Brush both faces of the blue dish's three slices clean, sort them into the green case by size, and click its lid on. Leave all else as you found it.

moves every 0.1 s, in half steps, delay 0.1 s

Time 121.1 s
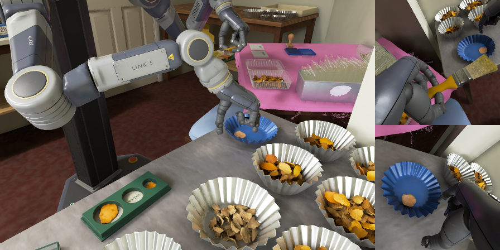C530 R536584393499600500599501514050t515502625i515591626m507543574r490540566l479539559e438546361 L535558466485597479420500560004t518467606i518442608m506455562r490457556l478458551e502568540

R555492541500484497500
R535494527500490497500
R516496511
R502498503500498500500
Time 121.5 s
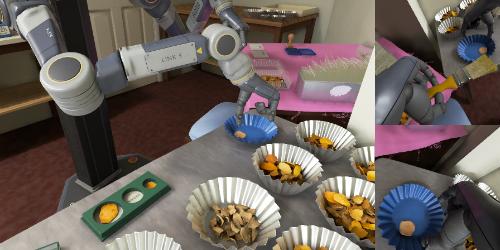C530 R545582400500600500597500523050t515502625i515591626m507543574r490540566l479539559e447544366 L535558466485597479420500560004t518467606i518442608m506455562r490457556l478458551e502568540

hold
hold
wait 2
R496498498
hold
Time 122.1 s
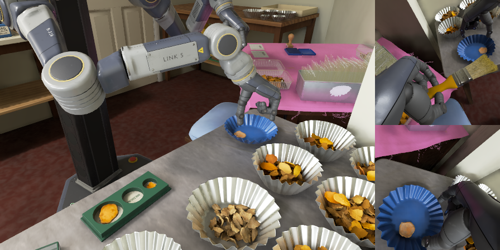C530 R545582400500600500597500523050t515502625i515591626m507543574r490540566l479539559e447543366 L535558466484597479420500560004t518467606i518442608m506455562r490457556l478458551e502568540

R496500498
hold
hold
hold
R496498501501500494500
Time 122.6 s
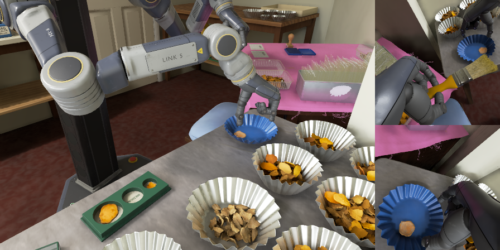C530 R545583399500600500597500523050t515502625i515591626m507543574r490540566l479539559e447544366 L535558466484597479420500560004t518467606i518442608m506455562r490457556l478458551e502568540

R492498503503500488500
R488500507506500481500
R484500509507498475500
R483500510507498470500
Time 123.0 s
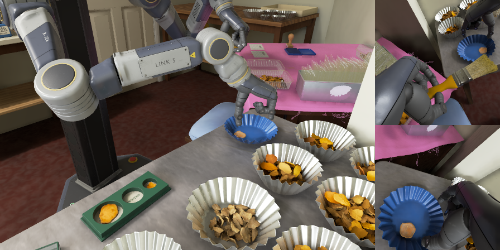C530 R543583401511599503597489523050t515502625i515591626m507543574r490540566l479539559e440550364 L535558466484597479420500560004t518467606i518442608m506455562r490457556l478458551e502568540

R481502511508500467500e440550499
R481502511508500467500
R483502510507498470500
R486506508505498476500
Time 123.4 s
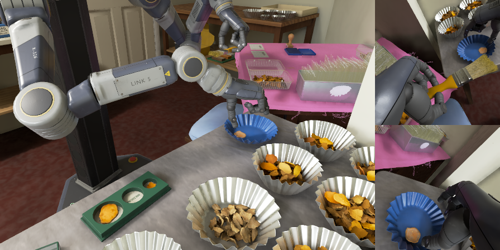C530 R541583403534594509591465523050t515502625i515591626m507543574r490540566l479539559e427561366 L535558466484597479420500560004t518467606i518442608m506455562r490457556l478458551e502568540

R489512506505500484500
R494518505503500490500
R497522502
R503520500
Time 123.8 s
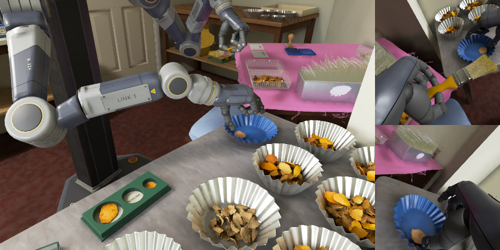C530 R540586404544589511586454522050t515502625i515591626m507543574r490540566l479539559e422567369 L535558466484597479420500560004t518467606i518442608m506455562r490457556l478458551e502568540

R507514502
R511510504
R512510503
R512506503 Li502508495
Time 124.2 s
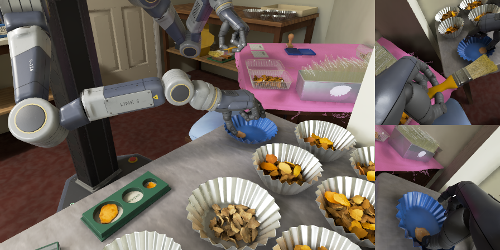C530 R542589405544589511586455522049t515503625i515591626m507543574r490540566l479539559e424567369 L535558466485597479420500560004t518467606i518442608m506455562r490457556l478458551e502568540

R515502504
R519502506
R519502506
R519502506
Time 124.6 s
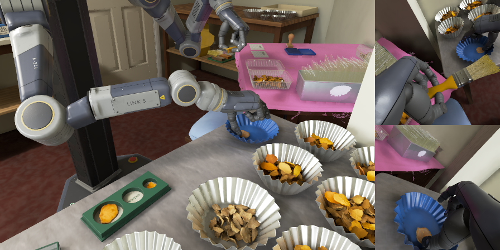C530 R545590406544589511586455522050t515502624i515591626m507543574r490540566l479539559e428565370 L535558466485597479420500560003t518467606i519442608m506455562r490457556l478458551e502568540

R516498505
R507486502
R496474498500498500500t500502499i500498498
R492472493496494508500t501506495i500490487
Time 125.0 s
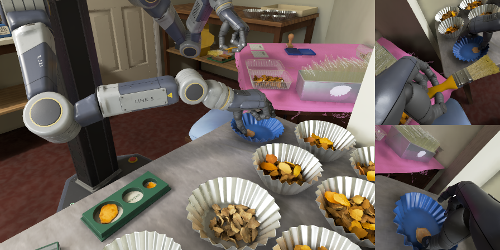C530 R548588407543589511587455522050t515502625i515591626m507543574r490540566l479539559e430563369 L535558466484597479420500560003t518467606i519442608m506455562r490457556l478458551e502568540

R494480489491490519500t501511487i501488482
R499488488491486524500t501511484i502490486
R501494487490482527500t501509487i501496494e545436480
R501494487489482528500t500504494i500497499e548438487
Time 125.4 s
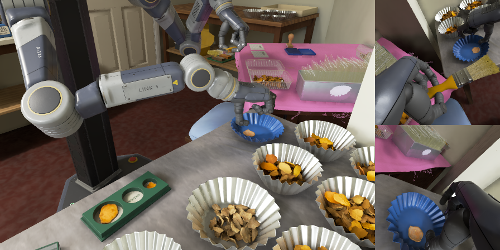C530 R547585404529595509590469532030t516515610i516577608m507543574r490540566l479539559e438552364 L535558466485597479420500560003t518467606i519442608m506455562r490457556l478458551e502568540

R499494488489484528500t500502498i500496500e549446499
R499494488489484526500t500502499i500499499
R499494488491484524500t500505499i500497499m500500498r500500498l500500498
R498496491491488519500t500501500i500499500m499500500r500499500l501500500
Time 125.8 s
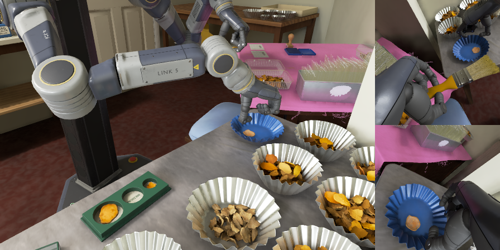C530 R546584401506600502588494547024t516520606i516574607m507543573r490540566l479539559e447541365 L535558466485597479420500560003t518467606i519442608m506455562r490457556l478458551e502568540

R499496496494494512500t500502500i501496500m500500499r500500499l500500499
Rt500500501i500501500m500500502r500500501l500500501
R497498500i500501500m500500501
R497500500500500500500
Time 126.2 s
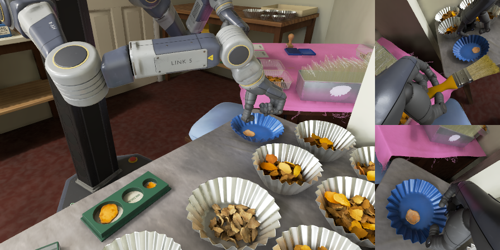C530 R546584400500600500587500550021t516521607i517572607m506543574r490540565l479539559e450539366 L535558466484597479420500560003t518467606i519442608m506455562r490457556l478458551e502568540

Rt500500499
R497498500t500497499i499504500
R496498501502500496500t499490507i498512510
R495498504504502492500t499486515i498517518
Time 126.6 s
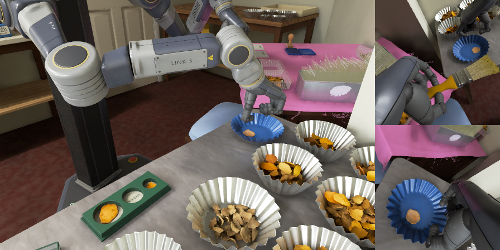C530 R546584400501600500587499550028t516518608i516578611m506543574r490540566l478539559e450539366 L535558466484597479420500560003t518467606i519442608m506455562r490457556l478458551e502568540

R495500506507504485500t499485516i500512515
R496500508509506481500t501492509
R494500509511508477500i501501501
R493500510512508476500t501499501i500501500
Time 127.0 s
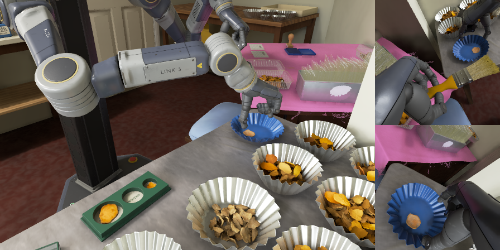C530 R546584402517598507588482545048t517504624i515591626m506543574r490540566l478539559e443546364 L535558466484597479420500560003t518467606i519442608m506455562r490457556l478458551e502568540

R493502510512508476500t500498501e459540498
R494500512512508476500t498498500e461538501
R494500512512508476500e462542506
R496502511511506477500t499500500e464542512
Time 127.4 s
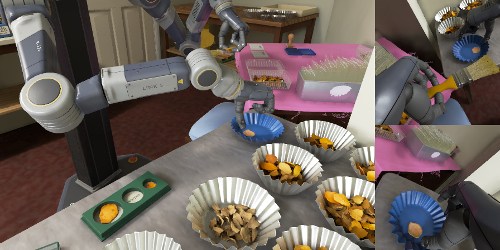C530 R546584405535593515585462537050t515502624i515591625m506543574r490540566l478539559e434555364 L535558466485597479420500560003t518467606i519442608m506455562r490457556l478458551e502568540

R496508508509506481500e472534513
R496512505506504488500e479526513
R496518505e490518510
R498522501500500497500e496512508
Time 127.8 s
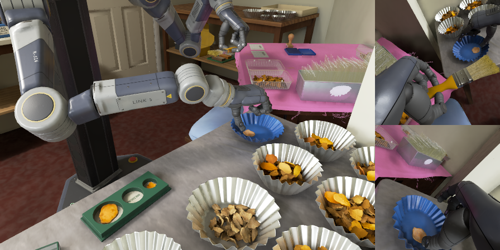C530 R546586406542589517583455533050t515502624i515591625m506543574r490540566l478539559e429561367 L535558466485597479420500560003t518467606i519442608m506455562r490457556l478458551e502568540

R501520502
R508510504
R512504506
R515500507
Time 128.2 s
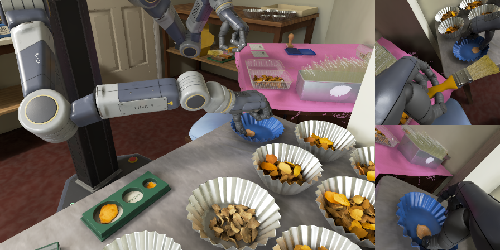C530 R548590407542589517582454533050t515503624i515591625m506543574r490540566l478539559e431562368 L535558466485597479420500560003t518467606i519442608m506455562r490457556l478458551e502568540

R516498508
R519498509
R516498508
R514496505
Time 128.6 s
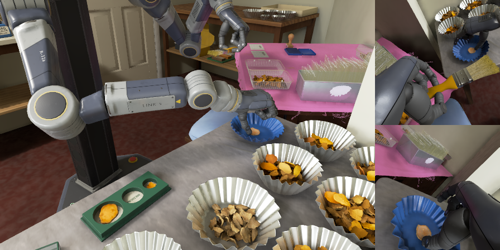C530 R552590409542589517583455534050t515503624i515591625m506543574r490540566l478539559e435560369 L535558466484597479420500560003t518467606i519442608m506455562r490457556l478458551e502568540

R504484502
R496474498498500501500t500501499i500497497
R492474493494496509500t501506494i500488484
R496480491490492517500t501512486i501488483
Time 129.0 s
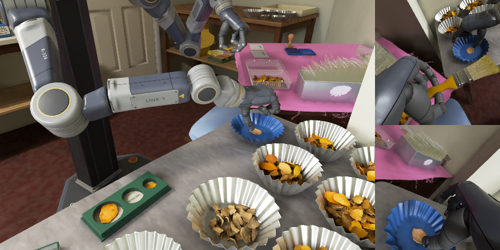C530 R552585408538591515584460536040t516507621i515581616m506543574r490540566l478539559e437557368 L535558466485597479420500560003t518467606i519442608m506455562r490457556l478458551e502568540

R499488488489488523500t500511484i501491487
R501494487487486527500t500510488i500497496
R501494487486486528500t500503494i500497499
R501494487485488526500t500502498i500496500
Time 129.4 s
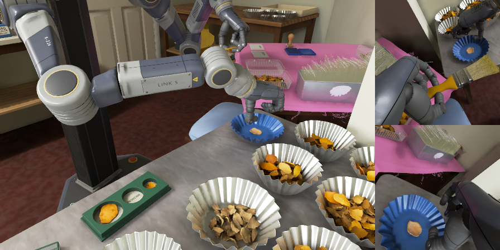C530 R552584405517598508586481548026t516518607i516575608m506543574r490540566l478539559e446547367 L535558466484597479420500560003t518467606i519442608m506455562r490457556l478458551e502568540

R501494487486488525500i500499499
R499496488488488524500t500504500i500497499m500500498r500500498l501500499e545454517
R498496491490492517500t500501500i500499500m500501500r500500501l501500500e532464513
R498496494493494510500t500502500i500496500m500500499r500500499l500500499
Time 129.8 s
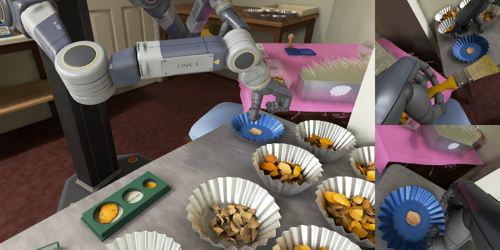C530 R552584403502600501584497555022t516521606i517572607m506544573r490540565l479539559e454538370 L535558466484597479420500560003t518467606i519442608m506455562r490457556l478458551e502568540

R498498497t501501500i500500501m500500501r500500501l500500501
Ri500498500r500500499l500501500
Ri500502500m500500501r500500501l500500501
hold
R497500500
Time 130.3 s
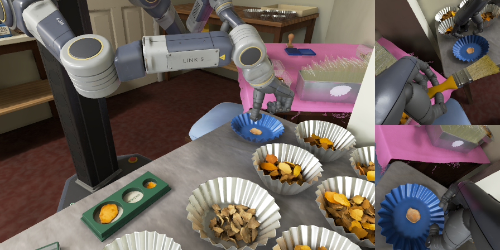C530 R552584402500600500583500556021t517522606i517572608m506544574r490540566l478539560e455537370 L535558466484597479420500560003t518467606i519442608m506455562r490457556l478458551e502568540

R495508504
R492520509500498500500
R486536515500494500500
R484548519500494500500
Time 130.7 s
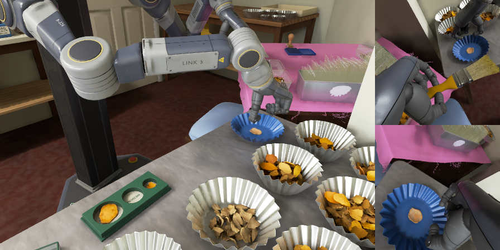C530 R551587404500600500582500557022t517522606i517573608m506544574r490540566l478539560e455539371 L535558466484597479420500560003t518467606i519442608m506455562r490457556l478458551e502568540

R484550519500494500500
R487544517
R492534509500498500500
R497522502t500504500i500496500
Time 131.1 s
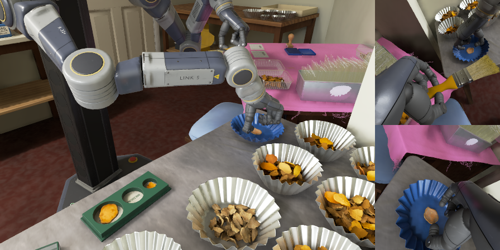C530 R548598407500600500580500560022t517522606i517573608m506544574r490540566l478539560e453545373 L535558466484597479420500560003t518467606i519442608m506455562r490457556l478458551e502568540

R499512498t500505500i500495500e504498502
Ri500495500
R496504498i500496501
Ri500496501
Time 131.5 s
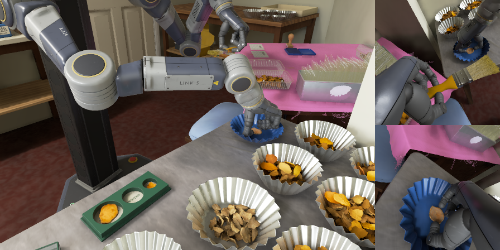C530 R548599408500600500580500560015t517526606i517568607m506544574r490540566l478539560e454545373 L535558466485597479420500560003t518467606i519442608m506455562r490457556l478458551e502568540

R496502498t500497500i500500501
Rt500500499i500498499m500500499r500500499l501500499
Rt500502499i500497499m500500497r500500497l501500497 Lt502493497i501507496
Rt500504499i500496499
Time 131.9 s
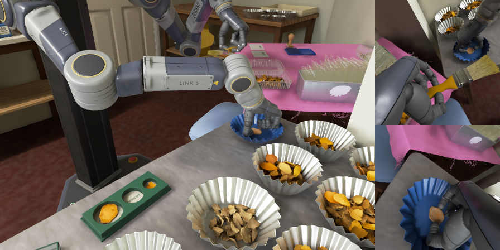C530 R548600408500600500580500560015t517525606i517567607m506544573r490540566l479539559e453545373 L535558466484597479420500560003t518467606i519442608m506455562r490457556l478458551e502568540

Rm500500497r500500497l501500497
Rm500500497r500500497l500500497
Ri501496499m500500497r500500497
R497500500m500500497r500500497l500500498
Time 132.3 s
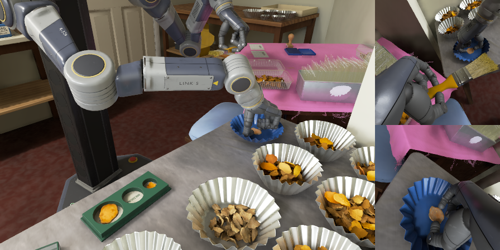C530 R548600407500600500580500560014t517526606i517567607m506544569r490540561l479539555e453545373 L535558466485597479420500560004t519467606i519442608m506455562r490457556l478458551e502568540

R497498500
Rm500500497r500501498l500501498
R497494500
R497490500
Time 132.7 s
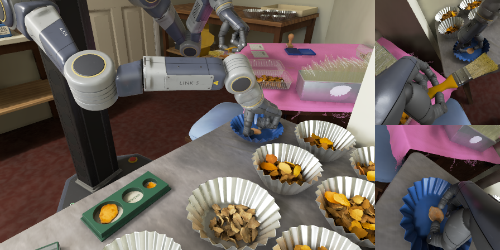C530 R548599407500600500580500560013t517527606i518567607m506544566r490540559l479540553e453544372 L535558466484597479420500560004t519467606i519442608m506455562r490457556l478458551e502568540

R497488500t500502499i500495499m500501499r499501499l500501499
R497486500
R497482500
R497472500
